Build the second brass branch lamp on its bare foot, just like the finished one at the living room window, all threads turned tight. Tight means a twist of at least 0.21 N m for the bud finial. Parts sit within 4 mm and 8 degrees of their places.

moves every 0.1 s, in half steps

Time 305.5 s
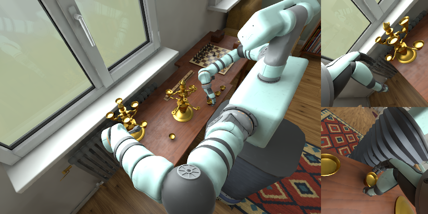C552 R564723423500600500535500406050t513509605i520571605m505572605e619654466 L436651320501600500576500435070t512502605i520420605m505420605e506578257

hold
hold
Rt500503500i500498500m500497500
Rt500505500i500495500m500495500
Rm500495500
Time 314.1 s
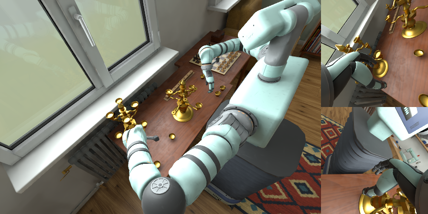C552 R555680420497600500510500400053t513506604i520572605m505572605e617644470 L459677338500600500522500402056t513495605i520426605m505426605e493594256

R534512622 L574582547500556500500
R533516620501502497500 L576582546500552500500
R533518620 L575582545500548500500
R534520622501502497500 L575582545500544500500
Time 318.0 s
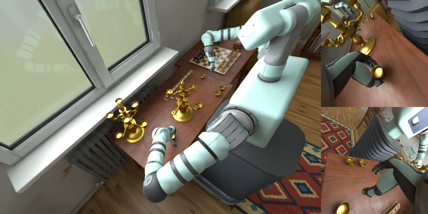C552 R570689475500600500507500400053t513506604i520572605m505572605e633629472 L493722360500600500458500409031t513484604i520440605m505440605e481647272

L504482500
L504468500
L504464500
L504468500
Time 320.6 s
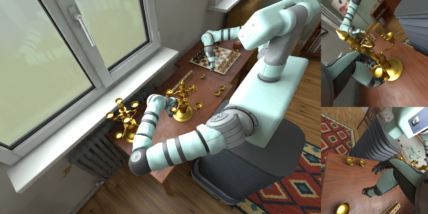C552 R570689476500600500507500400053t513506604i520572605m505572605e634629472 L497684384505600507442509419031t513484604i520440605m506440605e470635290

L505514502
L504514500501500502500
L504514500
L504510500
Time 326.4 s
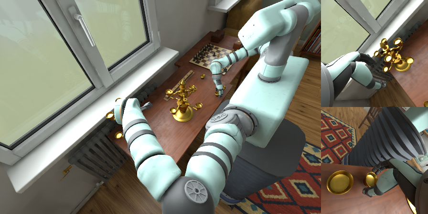C552 R582723441500600500510500401052t513507605i520572605m505572605e644647465 L448636334500600500576500435053t513494604i520428605m506428605e505583253

hold
Rt500502500i500497500m500497500
Rt500505500i500495500m500495500
Ri500495500m500495500
Rt500505500i500495500m500495500
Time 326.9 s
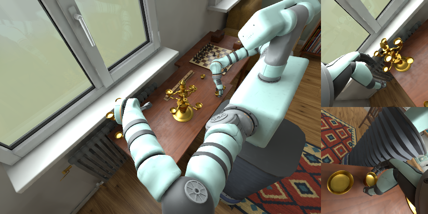C552 R582722441500600500510500401044t513511605i520567605m505567605e644647465 L448636334500600500576500435053t513494604i520428605m506428605e505583253

Rt500504500i500495500m500495500
Rt500504500i500495500m500495500
Rt500504500i500495500m500495500
Rt500504500i500495500m501500500
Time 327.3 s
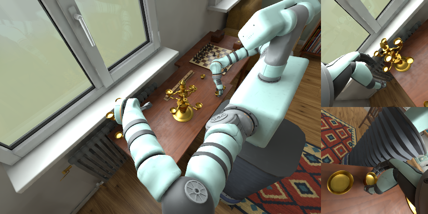C552 R582722441500600500510500401035t513514605i520561605m505562605e644647465 L448636334500600500576500435053t513494604i520428605m506428605e505583253

Rt500499500i500495500m500501500
Rt500502500i500499500m500498500
Rt500507499i499498499m500496499
Rm500496499
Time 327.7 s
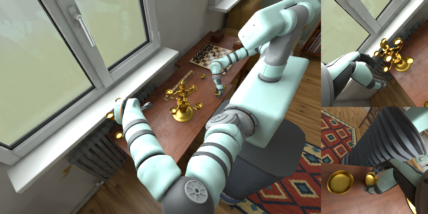C552 R582722442500600500510500401034t513515605i520560605m506562605e644647465 L448636334500600500576500435053t513494604i520428605m506428605e505583253

Rt501506499
Rt501506499i500497499
R503498501t501507499i500496500m500496499
R503484501
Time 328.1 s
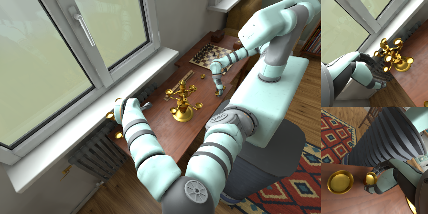C552 R582722442500600500510500401033t513515604i520560605m506561605e644647465 L448636334500600500576500435053t513494604i520428605m506428605e505583253

R502468499t500508499
R504466498
R504472500i499496499
R503484501t500510499i499495499m500495499
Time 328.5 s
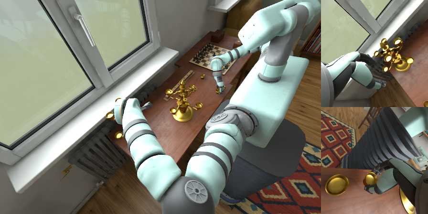C552 R582715442500600500510501401033t513516604i520560606m506561605e645643466 L448636334500600500576500435053t513494604i520428605m506428605e505583253

R503494501t501510498
hold
hold
R491484491
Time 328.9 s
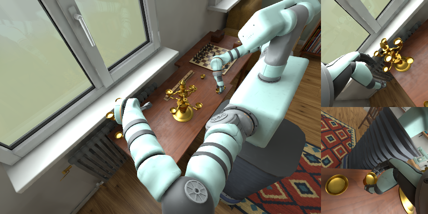C552 R582715441500600500510500401032t513516604i520560606m506561605e645643466 L448636334500600500576500435053t513494604i520428605m506428605e505583253

R477462481
R461438468
R450418460
R443408455501500502500
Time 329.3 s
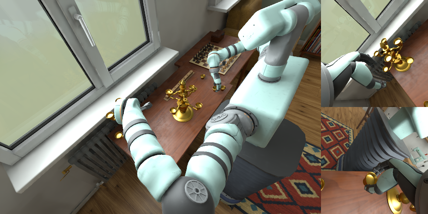C552 R572699434500600501510501401032t513516604i520560606m506561605e640641468 L448636334500600500576500435053t513494604i520428605m506428605e505583253

R440404454
R440402454498502501500
R439404452
R437406452
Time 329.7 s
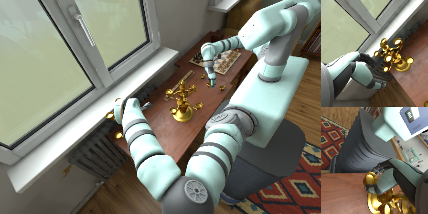C552 R557678424500600501509501400032t513516604i520560606m506561605e625640471 L448636334500600500576500435053t513494604i520428605m506428605e505583253

R436408450499502503500
R435412448
R432422447
R434444451
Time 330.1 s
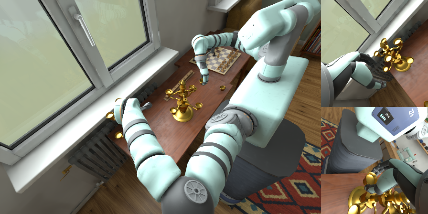C552 R542660413499600502509502400032t513516604i520560606m506561605e602636470 L448636334500600500576500435053t513494604i520428605m506428605e505583253

R440468457497502504500
R455492469
R475506482
R491508491
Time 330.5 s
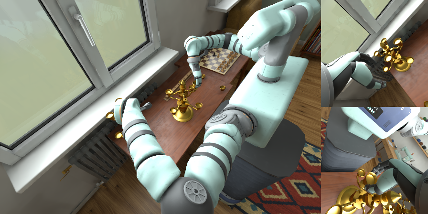C552 R532658407498600501508501400032t513516604i520560606m506561605e589635467 L448636334500600500576500435053t513494604i520428605m506428605e505582253

hold
hold
hold
hold
R503508501498500501500
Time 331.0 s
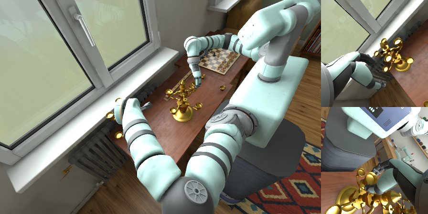C552 R532658407498600501508501400032t513516604i520560606m506561605e589635466 L448636334500600500576500435053t513494604i520428605m506428605e505582253

R502514504496500502500t499510499
R504516503496500502500
R504516500
R504514500
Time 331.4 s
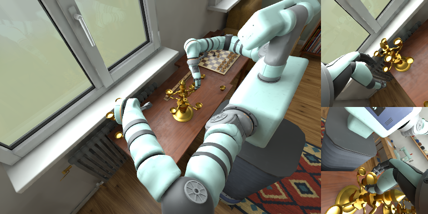C552 R532662407497600498508499400031t512517605i520560606m506561605e591638466 L448636334500600500576500435053t513494604i520428605m506428605e505582253

R504510498
R504506498
Rt502511498i500492498m500493498
R504502500
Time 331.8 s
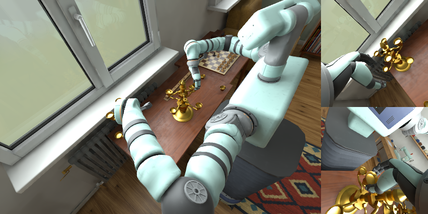C552 R532663407497600498508499400029t511518605i520559605m506559605e591639466 L448636334500600500576500435053t513494604i520428605m506428605e505582253

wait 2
Rt502509498i499495499m500497499
Rt501503500i500498500m500499500
Rt500499500i500501500m500501500
Rt500499500i500501500m500501500
Rt500498500i500502500m500502500
Rt500498500i500503500m500503500
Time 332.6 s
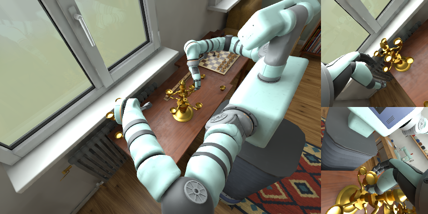C552 R532664407497600498508499400033t512515605i521561605m506560605e591639466 L448636334500600500576500435053t513494604i520428605m506428605e505582253

Rt500495500i500506500m500506500
Rt500491500i499511500m500511500
Rt501493500i499509500
hold
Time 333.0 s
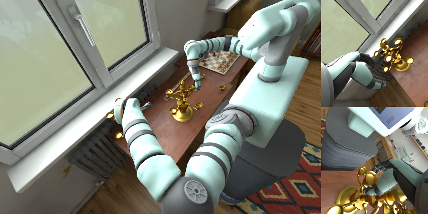C552 R532664407497600498508499400051t512508605i520571605m506571605e591639466 L448636334500600500576500435053t513494604i520428605m506428605e505582253

hold
hold
R504496500
R504486500
R504474500
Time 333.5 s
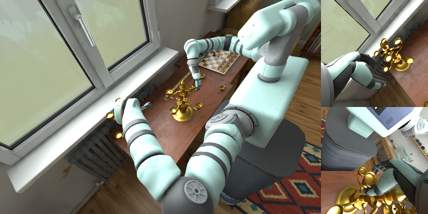C552 R532662407497600498508499400052t513507605i520572605m506572605e591638466 L448636334500600500576500435053t513494604i520428605m506428605e505582253

R504472500
R503478501
R503488501
hold
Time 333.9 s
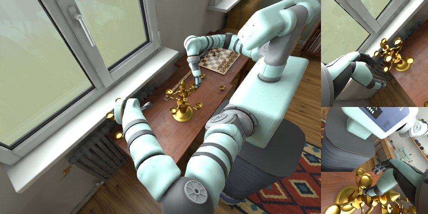C552 R532658407497600498508499400052t513507605i520572605m506572605e590635467 L448636334500600500576500435053t513494604i520428605m506428605e505582253

hold
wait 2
R526490498500492500500t500497500i500503500m500503500
R550486501500484500500e507494505
R575506520502478499500i500502500e536500513
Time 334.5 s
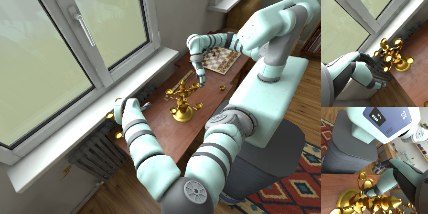C552 R539656408497600499516499401057t513505605i520574605m506574605e592635468 L448637334500600500576500435053t513494604i520428605m506428605e505583253

R593532540501474497500 Le471526504
R595556554499478498500
R587572561501482497500
R580580564501484497500
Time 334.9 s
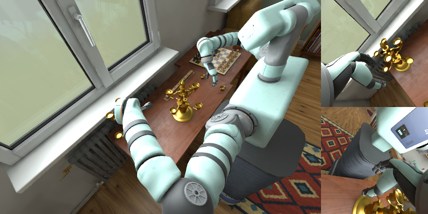C552 R558669420498600499531499405058t513504605i520574605m506574605e612636472 L448636334500600500576500435053t513494604i520428605m506428605e505584253

R577584566501484497500
R573588568502484499500
R571588569502486499500
R573590568502486499500
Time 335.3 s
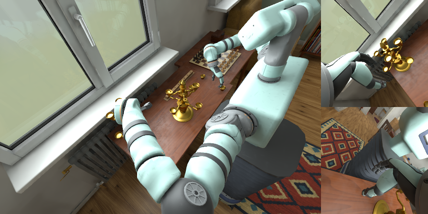C552 R573688434499600498541499409058t513504605i520574605m506574605e631634472 L448636334500600500576500435053t513494604i520428605m506428605e505584253

R571590569504484498500
R571588567504484498500
R569586564502484499500
R562578556502484499500
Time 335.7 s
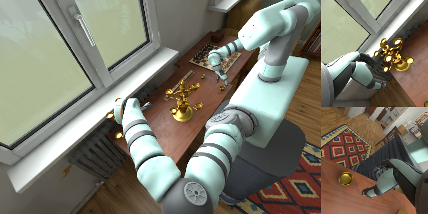C552 R587707448500600498552499414058t513504605i520574605m506574605e640633470 L448636334500600500576500435053t513494604i520428605m506428605e505584253

R552564548503486501500
R538546534503490501500
R526528520504494498500
R514514511502496499500
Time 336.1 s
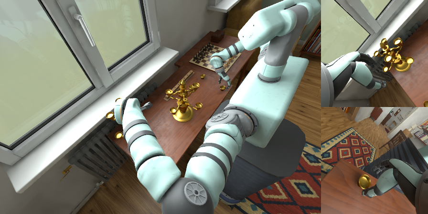C552 R594715455500600499557499418058t513504605i520574605m506574605e642634469 L448636334500600500576500435053t513494604i520428605m506428605e505584253

R508506503
R504502500
hold
hold
R503516501t500502500i500497500m500497500
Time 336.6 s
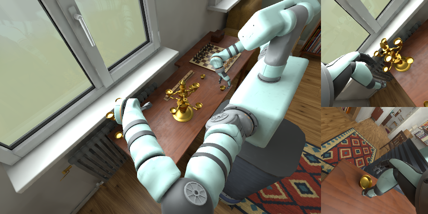C552 R594716455500600499558499418058t513504605i520574605m506574605e642634469 L448636334500600500576500435053t513494604i520428605m506428605e505584253

R504528503502500499500i500499500m500498500
R504530503t500507500i500497500m500497500
R504524503t500500499i500499500m499500500
R503514501t500504500i500497500m500497500
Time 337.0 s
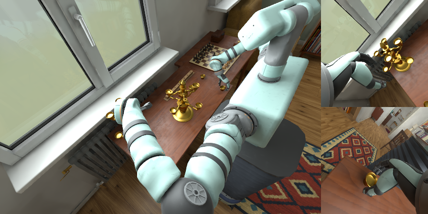C552 R594722456501600500558499418052t513508604i520572605m505572605e640638469 L448636334500600500576500435053t513494604i520428605m506428605e505584253

Rt500499500i500499500m500499500
hold
Ri500501500m500501500
Rt500503500i500497500m500497500
Rt500505500i500495500m500495500
hold
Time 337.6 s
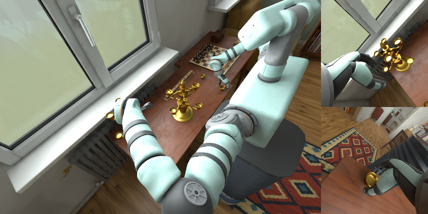C552 R594722456501600500558500418046t513510605i520568605m505569605e640638469 L448636334500600500576500435053t513494604i520428605m506428605e505584253

Rt500504500i500495500m500495500
Rt500504500i500495500m500495500
Rt500504500i500495500m500495500
Rt500504500i500495500m500495500
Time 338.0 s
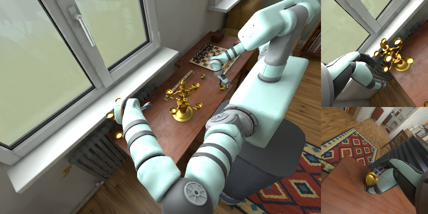C552 R594722456501600500558500418036t513515605i520563605m505563605e640638469 L448636334500600500576500435053t513494604i520428605m506428605e505584253

Rt500504500i500495500m500498500
Rt500501500i500499500
Rt500505499i500498499m500498499
Rt500509498i499497499m500496499
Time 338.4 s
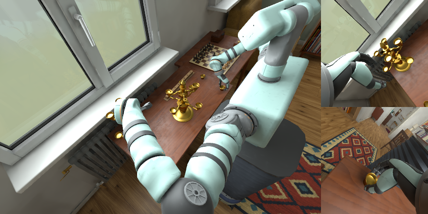C552 R594722456501600500558500418033t513515605i520560605m505562605e640638469 L448636334500600500576500435053t513494604i520428605m506428605e505584253

Rt501512498i499495499m500495499
Rt501510498
Rt501511498i499494499m500493498
R504498498
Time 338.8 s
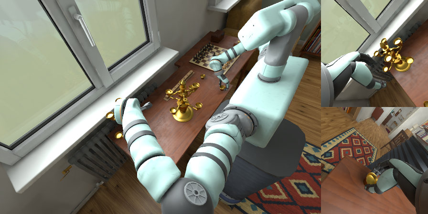C552 R594722456501600500558500418031t513517604i520560605m506561605e640638469 L448636334500600500576500435053t513494604i520428605m506428605e505584253

R504484498
R504470500
R503466501
R502470499
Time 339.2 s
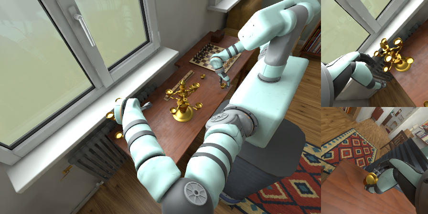C552 R594716456500600500558500418031t513517604i520560605m506561605e641635469 L448636334500600500576500435053t513494604i520428605m506428605e505584253

R504484498
R504496500
hold
hold
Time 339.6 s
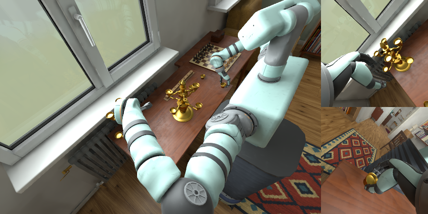C552 R594715456501600500558500418031t513517604i520560605m506561605e642634469 L448636334500600500576500435053t513494604i520428605m506428605e505584253

R487488493
R469472487
R449454479
R432440472500502500500
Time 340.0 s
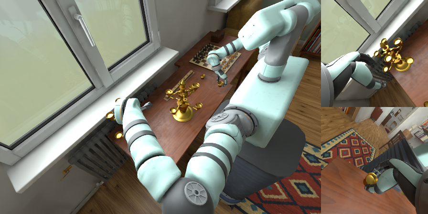C552 R585707452501600500558500418031t513517604i520560605m506561605e638633471 L448636334500600500576500435053t513494604i520428605m506428605e505584253

R423430468
R418426468
R417426466
R419426465
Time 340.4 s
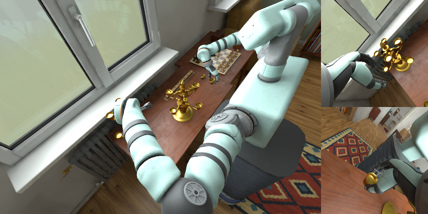C552 R566691445501600501557500418031t513517604i520560605m506561605e624632473 L448636334500600500576500435053t513494604i520428605m506428605e505584253

R420424467498502501500t499511498
R418424468
R417426466
R417428466498500501500
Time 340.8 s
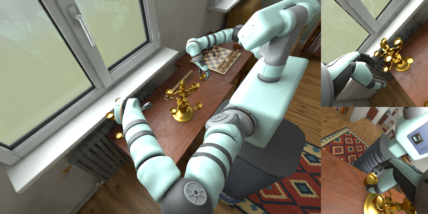C552 R547674438501600500557499418031t512517604i520560605m506561605e606629473 L448636334500600500576500435053t513494604i520428605m506428605e505584253

R415430465
R414432463498502501500
R413440462
R415450463
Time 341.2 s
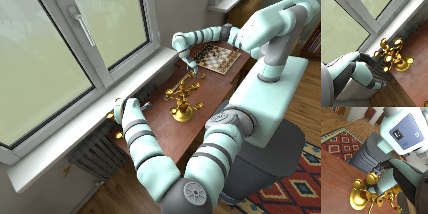C552 R527660430502600499556498417031t512517604i520560605m506561605e586622467 L448636334500600500576500435053t513494604i520428605m506428605e505583253

R424470465499502503500
R437488469
R458500479
R477508485499500503500t501511498i500495499
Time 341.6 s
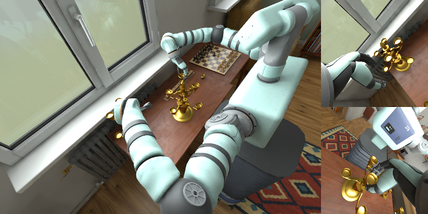C552 R514657425502600498556498417031t512517604i520560605m506561605e571619459 L448636334500600500576500435053t513494604i520428605m506428605e505583253

R492510493
hold
hold
hold
hold
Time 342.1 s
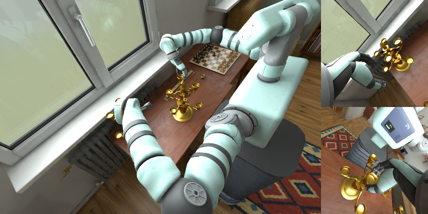C552 R513658424501600498556498417031t512517604i521559605m506561605e570619457 L448636334500600500576500435053t513494604i520428605m506428605e505583253

R506506499499500507500
R507510501500500513500
R509514500
R506516499499500503500e486516487
